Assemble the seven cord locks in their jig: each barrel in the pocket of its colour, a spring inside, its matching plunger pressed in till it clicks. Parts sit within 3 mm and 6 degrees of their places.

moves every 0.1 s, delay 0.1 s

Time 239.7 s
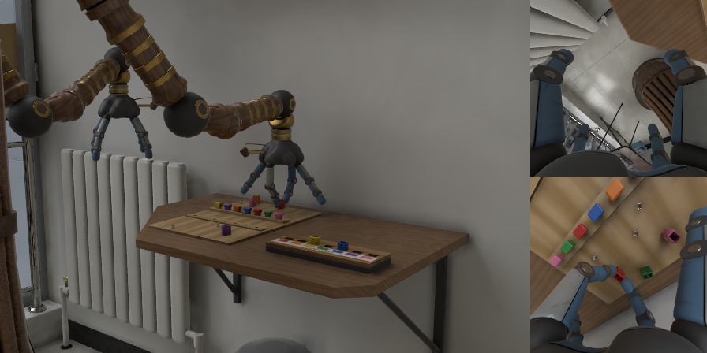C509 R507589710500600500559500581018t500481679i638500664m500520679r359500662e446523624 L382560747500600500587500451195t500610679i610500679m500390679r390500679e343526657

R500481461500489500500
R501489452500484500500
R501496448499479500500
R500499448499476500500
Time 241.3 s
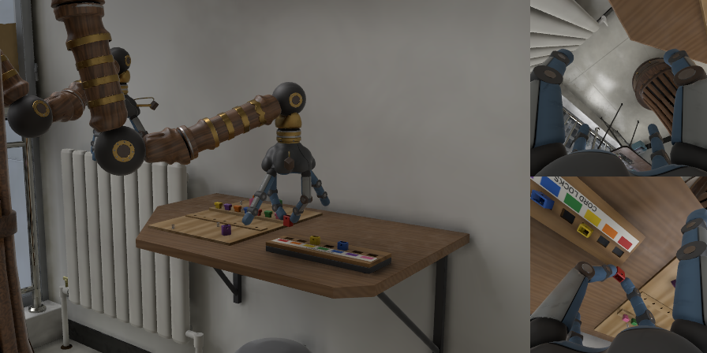C509 R508585626500600501428499569018t500481679i637500665m500520679r362500664e412540592 L382560747500600500587500451195t500610679i610500679m500390679r390500679e344526657

R499508484499492500500
R499507494
R499503499499500500500
R499500500
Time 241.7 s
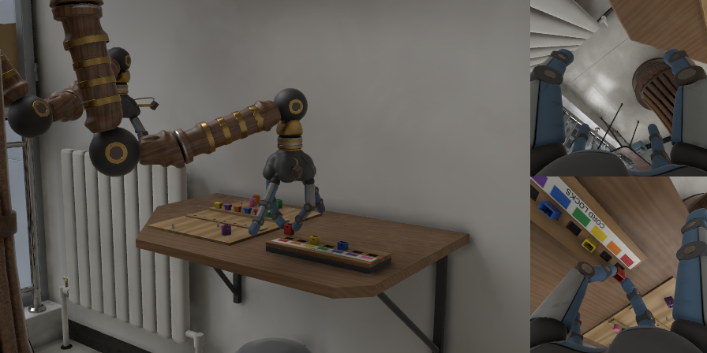C509 R508588622500600500423500563018t500481679i637500665m500520679r362500664e411540592 L382560747500600500587500451195t500610679i610500679m500390679r390500679e344526657

hold
hold
R498501499
R498503499
R499503499
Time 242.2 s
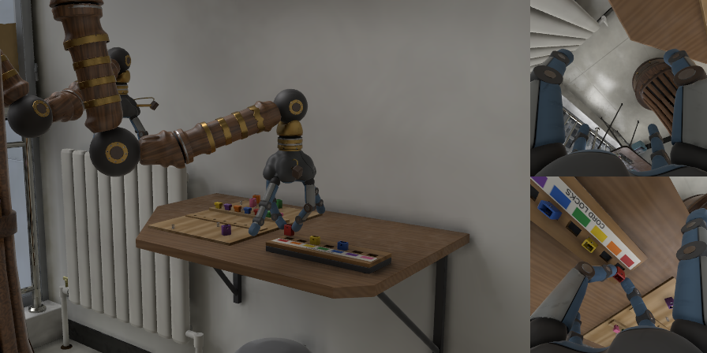C509 R508589622500600500423500564018t500481679i637500665m500520679r362500664e410540592 L382560747500600500587500451195t500610679i610500679m500390679r390500679e344526657

R499502499
R499503499
R499503499
R498502500
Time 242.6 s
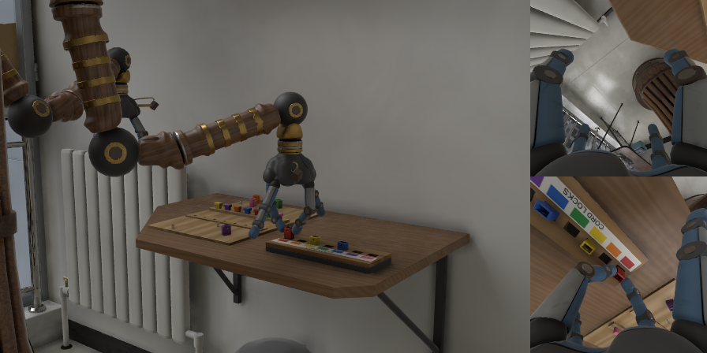C509 R508590622500600500423500564018t500481679i637500665m500520679r362500664e410540592 L382560747500600500587500451195t500610679i610500679m500390679r390500679e344526657

hold
hold
hold
R499501499t500501499i502500499m500498499
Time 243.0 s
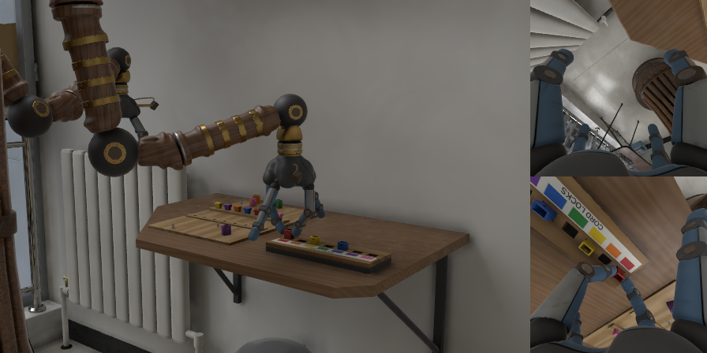C509 R508591622500600500423500564018t500481679i637500665m500520679r362500664e410540593 L382560747500600500587500451195t500610679i610500679m500390679r390500679e344526657

R499503499t500501500i501500500m500499500
Rt500499500m500501500
R498500500t500498500m500502500
Rt500497500m500503500
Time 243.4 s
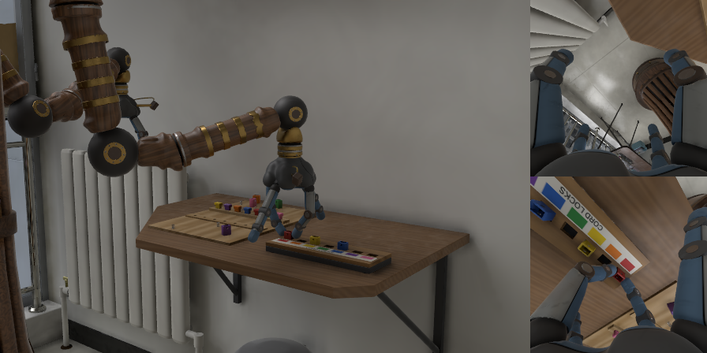C509 R508592621500600500423500564020t500481680i638500664m500520680r362500664e410540593 L382560747500600500587500451195t500610679i610500679m500390679r390500679e344526657

Rt500497500m500503500
Rt500496500i504500497m500504500r497500497
Ri507500495r494500496
R499495499r493500495
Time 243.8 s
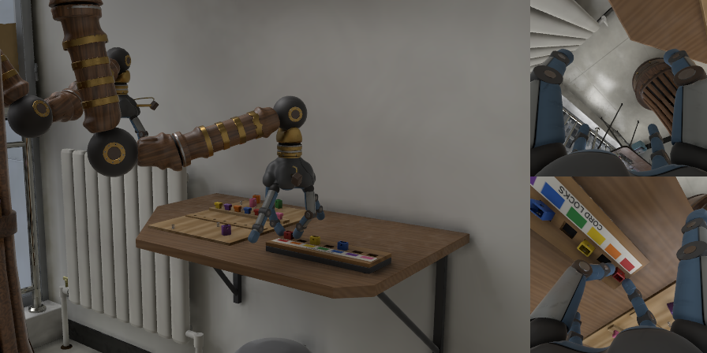C509 R508592622500600500423500564028t500476679i639500664m500524679r361500663e409540593 L382560747500600500587500451195t500610679i610500679m500390679r390500679e344526657

R499489500i505500495r495500496
R499481507i504500496r498500498
R498475517500501500500t500503500m500497500r499500499
R498478530500506500500t500503498i504500496m500496498r498500498
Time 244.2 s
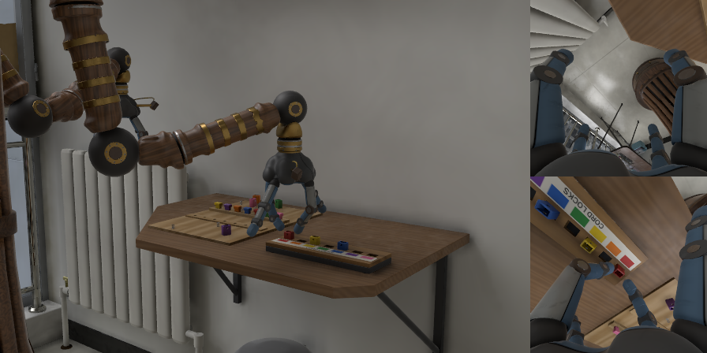C509 R508588623500600500423500564031t500475679i641500662m500525679r357500660e411540593 L382560747500600500587500451195t500610679i610500679m500390679r390500679e344526657

R497485541500513500500t500502499i505500496m500498499r497500497
R497492547500519500500t500502499i504500496m500497499
R497497548500523500500t500502500i502500498r499500499
R497498548501526500500i500500499m500498499r500500499
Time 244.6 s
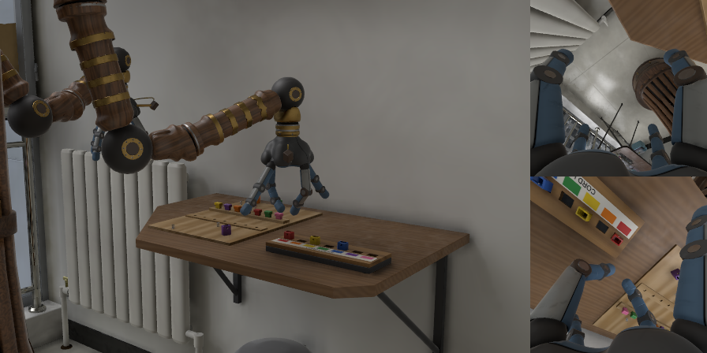C509 R508581639500600499436501576024t500478678i642500661m500522678r358500661e418538593 L382560747500600500587500451195t500610679i610500679m500390679r390500679e344526657

R496499548501528500500t500499501i505500496m500500501r496500496
R496499549501529500500t500499501r495500496
R497499549501531499500r491500492
R497498549501532499500i505500496r495500496
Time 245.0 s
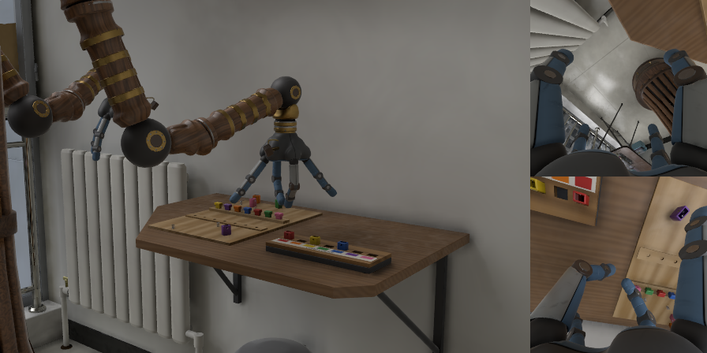C509 R507581663500600499478501597023t500478679i643500660m500521679r359500662e430535600 L382560747500600500587500451195t500610679i610500679m500390679r390500679e343526657

R497498549501533500500r496500496
R497499548502533500500r499500499
R497499548502533499500r499500499
R497498548501532499500
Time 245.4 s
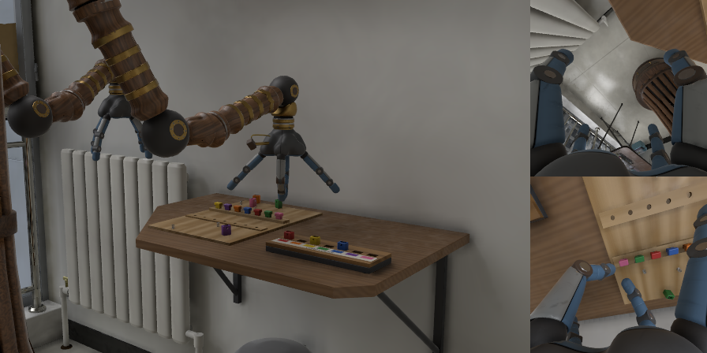C509 R507581685499600499527501596023t500478679i646500657m500521679r354500658e439530611 L383560747500600500587500451195t500610679i610500679m500390679r390500679e343526657

R497498549501531499500
R497499549501530499500
R497499548501528500500
R497499545502526500500
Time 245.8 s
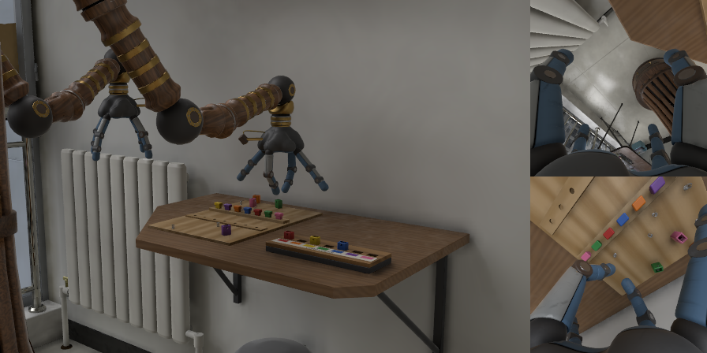C509 R506581704500600499564501577023t500478679i646500657m500521679r354500658e444525622 L382560747500600500587500451195t500610679i610500679m500390679r390500679e343526657

R497500540502523499500
R498503532501518499500e508484525
R499505524501513499500
R499506513501508500500
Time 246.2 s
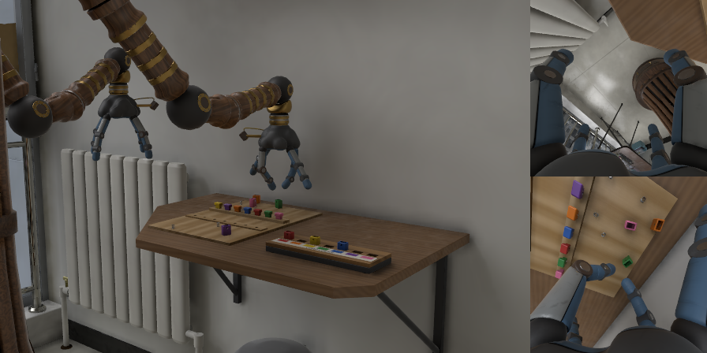C509 R506582722500600499586501551023t500478679i646500657m500521679r354500658e447518636 L382560747500600500587500451195t500610679i610500679m500390679r390500679e343526657

R499506504
R500504500
hold
hold
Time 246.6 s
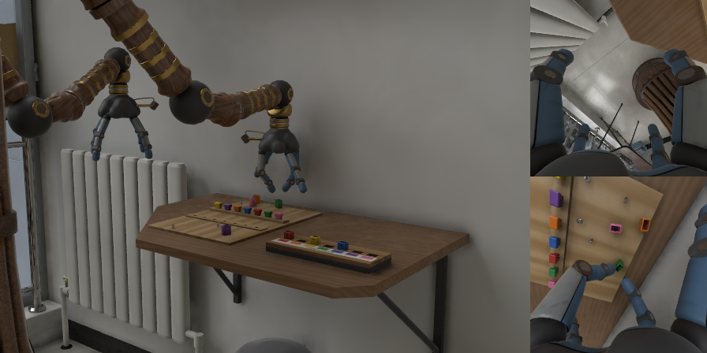C509 R506585726499600500590501544023t500478679i646500657m500521679r354500658e448516639 L382560747500600500587500451195t500610679i610500679m500390679r390500679e343526657

hold
R498503500
R498508500
R498512500
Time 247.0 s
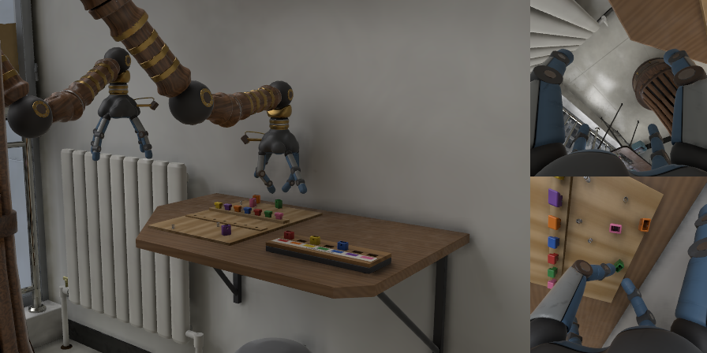C509 R506587726499600500590500544023t500478679i646500657m500521679r354500658e448516639 L382560747500600500587500451195t500610679i610500679m500390679r390500679e343526657

R499514500
R499513499500499499500
R499510499t500503500m500497500
R498506499t500505500m500494500
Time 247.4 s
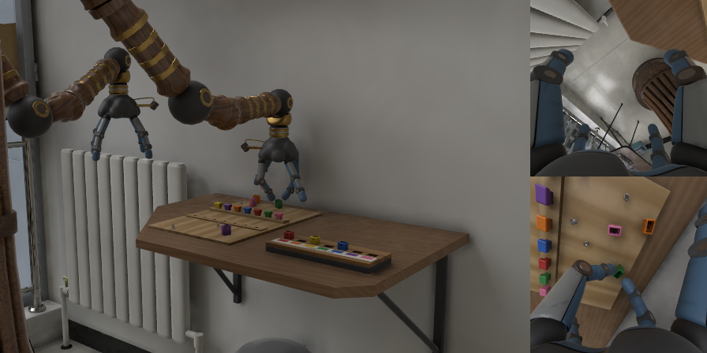C509 R506593726500600500589500545023t500479679i646500657m500521679r354500658e447516639 L382560747500600500587500451195t500610679i610500679m500390679r390500679e343526657

R499502499t500505500
R499500499t500506500m500494500
Rt500506500m500494500
Rt500502499i499500501m500496498
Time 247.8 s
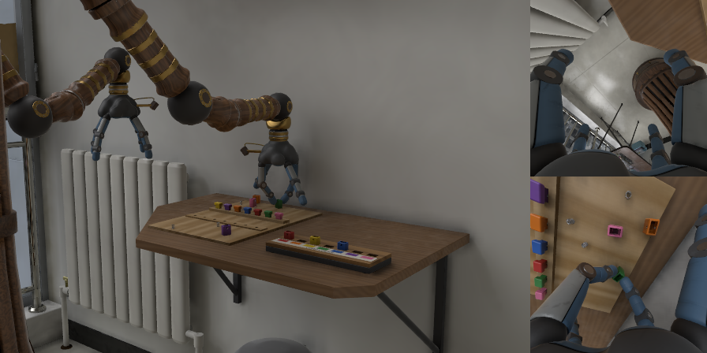C509 R506594726500600500589500545012t500484680i646500657m500516680r354500658e447516639 L382560747500600500587500451195t500610679i610500679m500390679r390500679e343526657

Rt500501498i496500504m500496497r504500503
Ri494500505m500496496r505500504
Rr506500505
R499497500m500497498r505500504
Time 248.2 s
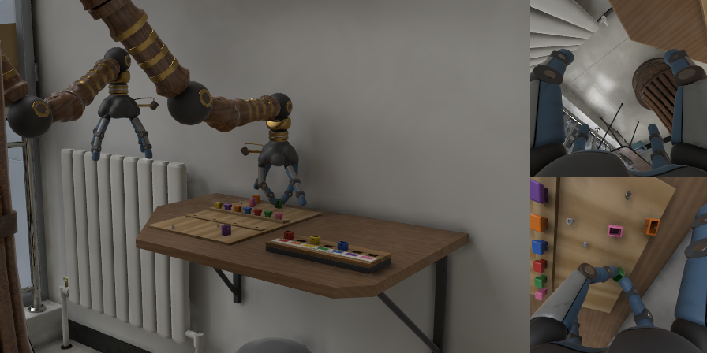C509 R506594726500600500589500545011t500484679i642500661m500515679r358500661e447516639 L382560747500600500587500451195t500610679i610500679m500390679r390500679e343526657

R499492500i496500503
R499486498
R501477488
R503472477
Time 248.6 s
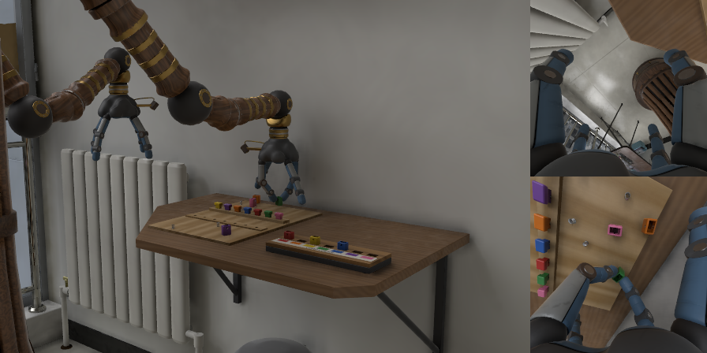C509 R506590725500600500589500545011t500484679i638500664m500515679r362500664e447517637 L382560747500600500587500451195t500610679i610500679m500390679r390500679e343526657

R506478463500499500500
R509487453500498500500
R510494448499497501500
R510498448499496501500m500498499r501500501
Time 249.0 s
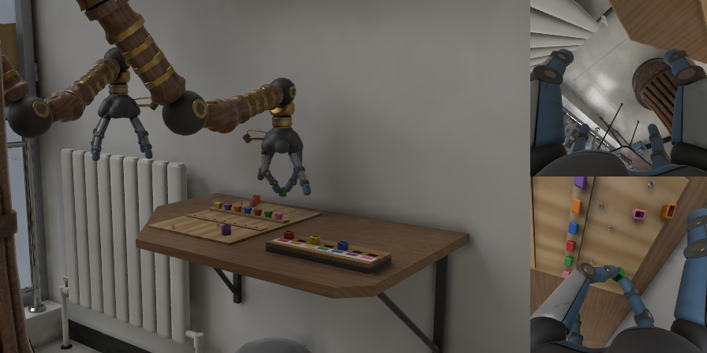C509 R510582708501600501588499547011t500484679i637500665m500515679r362500664e443524625 L382560747500600500587500451195t500610679i610500679m500390679r390500679e343526657

R510500448499495500500e494512471
R510500447499495500500
R510500447499494500500
R510500448499494500500
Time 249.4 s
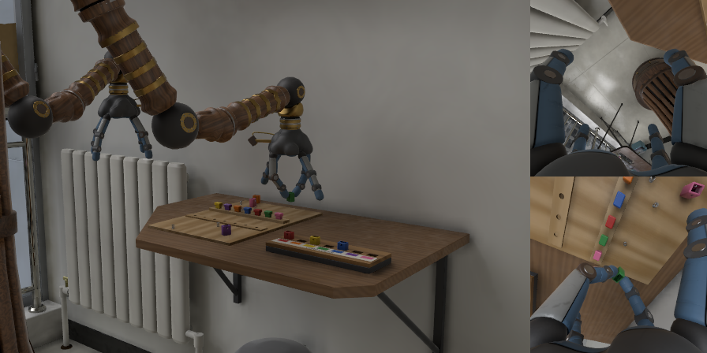C509 R514582686500600501584499554012t500484679i637500665m500515679r363500665e438530613 L382560747500600500587500451195t500610679i610500679m500390679r390500679e344526657

R510499447499494500500
R510499447500494500500
R510499448500494500500
R510500448499494500500
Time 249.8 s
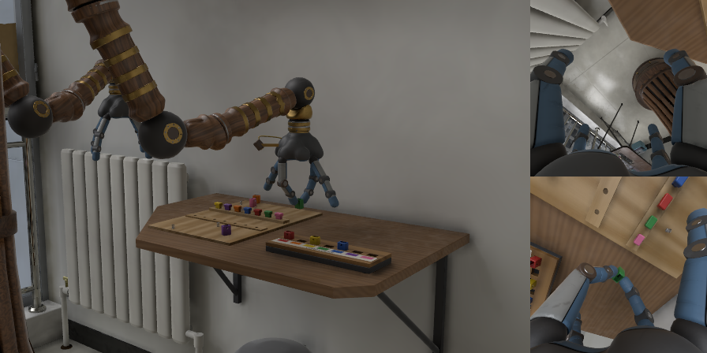C509 R518582663500600502579499562012t500484679i637500665m500515679r363500665e433534604 L382560747500600500587500451195t500610679i610500679m500390679r390500679e344526657

R510499448499494500500
R510499448499494499500
R510499448499494499500
R510499449499494500500
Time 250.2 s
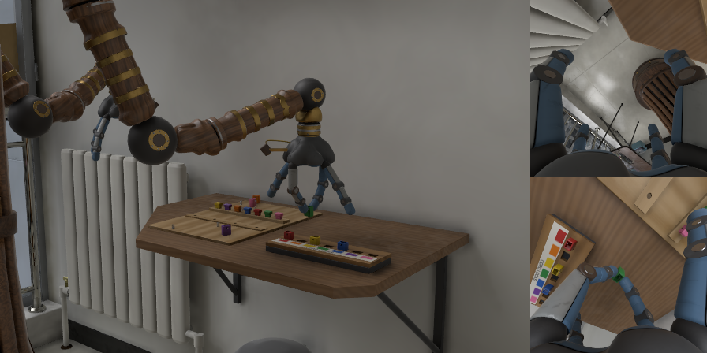C509 R522582643501600501573498568012t500484679i637500665m500515679r363500665e429535599 L382560747500600500587500451195t500610679i610500679m500390679r390500679e344526657

R511498449499494500500
R510499449499495500500e502499485
R509501451500496500500t500503498
R508504455500496500500
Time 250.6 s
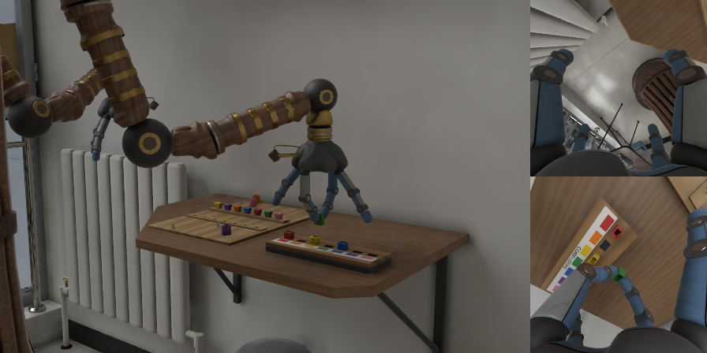C509 R527583618501600501566499575012t500484679i637500665m500515679r363500665e428536591 L382560747500600500587500451195t500610679i610500679m500390679r390500679e344526657

R507507465499497499500
R505510475499498499500
R501510487
R499507495
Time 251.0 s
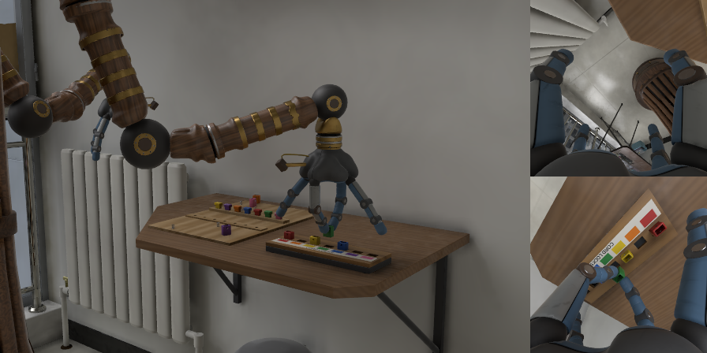C509 R530586605501600501563498578011t500485678i637500665m500516679r363500665e428535589 L382560747500600500587500451195t500610679i610500679m500390679r390500679e344526657

R499504499
hold
hold
hold
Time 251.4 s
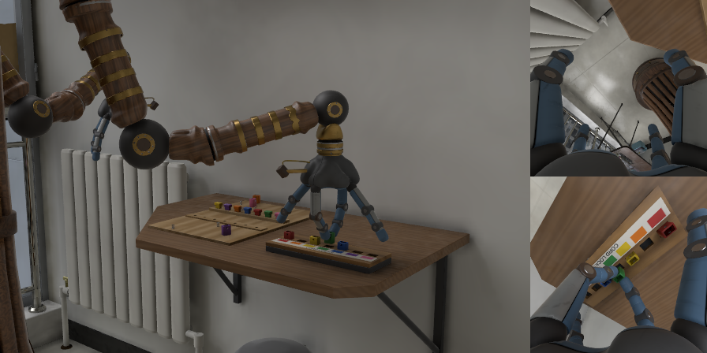C509 R530588603501600501563499578011t500485678i637500665m500516679r363500665e428536589 L382560747500600500587500451195t500610679i610500679m500390679r390500679e344526657

R498501500
R498503500499501501500
R498503500
R499503500
R499503500
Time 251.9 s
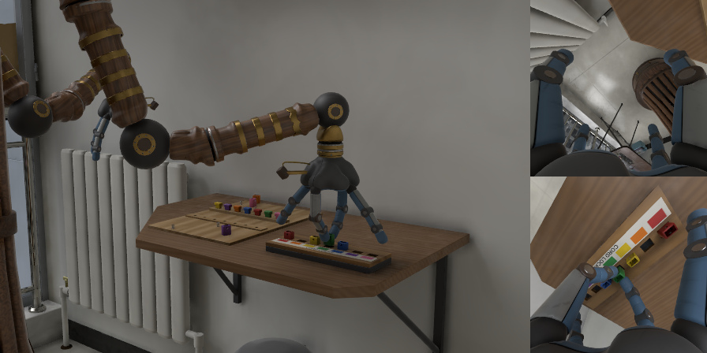C509 R530590603500600500564500577011t500485678i637500665m500516679r363500665e428536589 L382560747500600500587500451195t500610679i610500679m500390679r390500679e344526657

R499503499
R499502499
hold
hold
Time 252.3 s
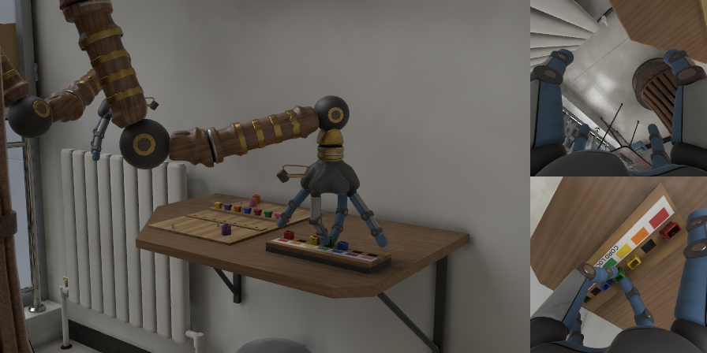C509 R530592603500600500564500577011t500485678i637500665m500516679r363500665e428536589 L382560747500600500587500451195t500610679i610500679m500390679r390500679e344526657

hold
R498501500t500501500m500498500
R498503499t500499500m500499500
R499502499m500501500
R499500500t500498499m500502499
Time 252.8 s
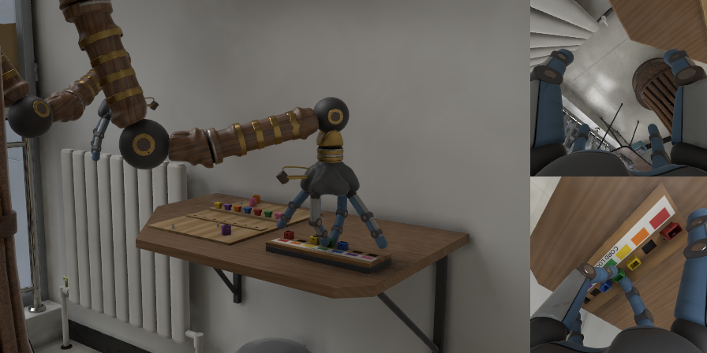C509 R530593603500600500564500577013t500484679i637500665m500516680r363500665e427536589 L382560747500600500587500451195t500610679i610500679m500390679r390500679e344526657

Rt500498500m500503500
Rt500497500m500503500
Rt500497500i504500497m500504500r496500497
R499498499i506500495r494500495
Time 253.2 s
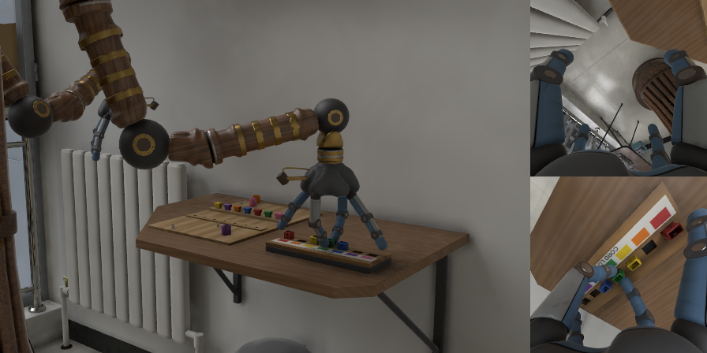C509 R530593603500600500564500577017t500482678i637500665m500519679r363500665e427536589 L382560747500600500587500451195t500610679i610500679m500390679r390500679e344526657

R499492499t500495501i507500495m500505500r493500494
R498484502i505500496
R494476513i503500497r497500497
R489473526r498500498
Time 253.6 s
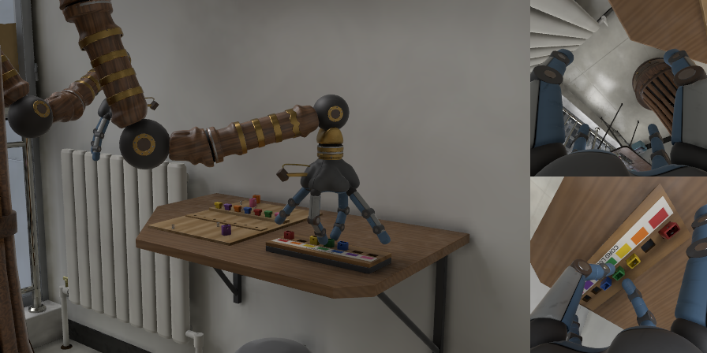C509 R530588604500600500564500577028t500476679i645500659m500524679r356500659e428536590 L382560747500600500587500451195t500610679i610500679m500390679r390500679e344526657

R484479539t500499500i501500499
R481489548500499500500
R480496551500498500500
R480498552500497500500
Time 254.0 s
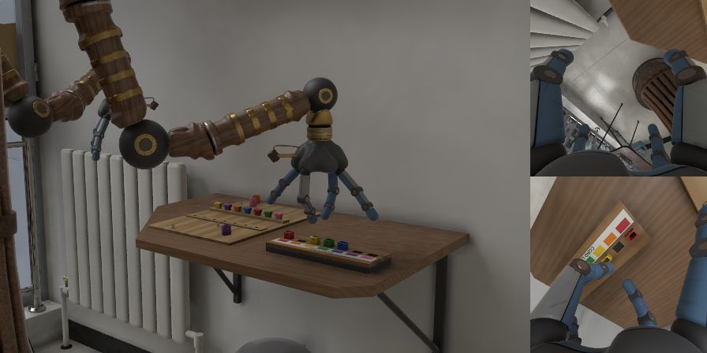C509 R524581623501600500563500578030t500475679i646500657m500525679r355500658e426536595 L382560747500600500587500451195t500610679i610500679m500390679r390500679e344526657

R480499552501497501500
R479499552501497501500e504498509
R480499551501497500500e505498509
R480499551501497500500e506498511
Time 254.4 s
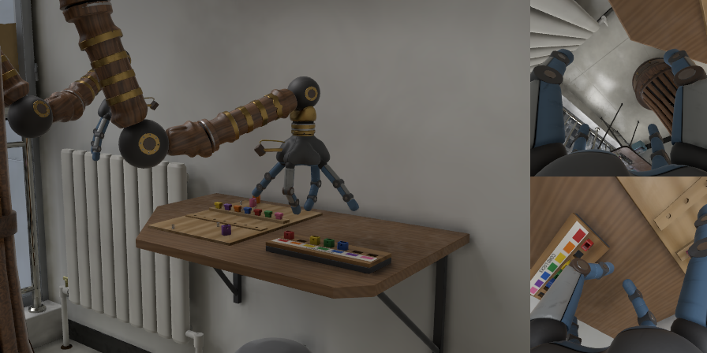C509 R516581646500600499560500580030t500475679i646500658m500525679r355500658e426536599 L382560747500600500587500451195t500610679i610500679m500390679r390500679e344526657

R479499552501496500500
R479499552500496500500
R480499552500497500500
R480498552501497500500
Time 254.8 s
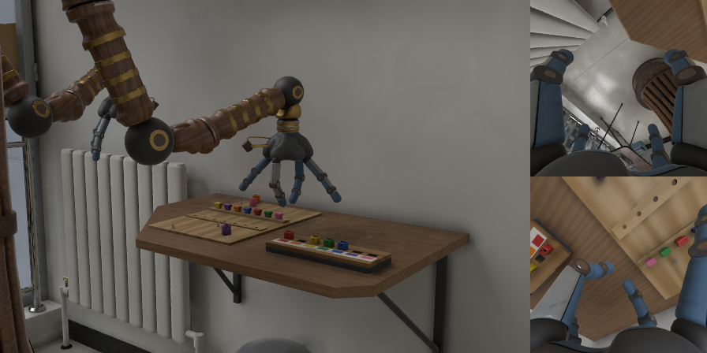C509 R508581669500600499555501583030t500475679i646500658m500525679r355500658e430535606 L382560747500600500587500451195t500610679i610500679m500390679r390500679e344526657

R479498551501496500500
R480499551501496500500
R480499551501496500500
R480498552501497500500
